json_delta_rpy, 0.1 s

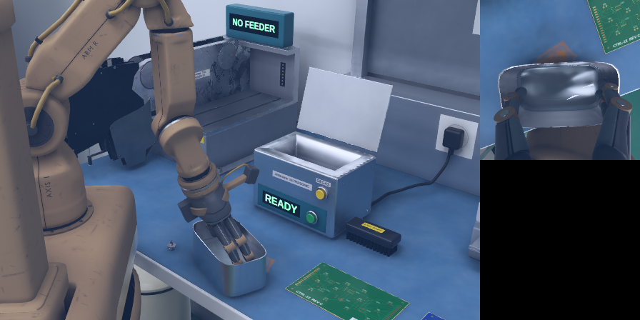R 124 -253 926, 14 -31 -94, -91 -42 0, 100, tips 0 -56 122, 10 59 123, -10 59 123. Camera -677 -239 1436, 91 -4 -41, -4 -100 0

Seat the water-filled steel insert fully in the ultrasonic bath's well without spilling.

{"arm": {"position": {"x": 0.2, "y": -0.4, "z": 5.4}, "grip": 1.00}}
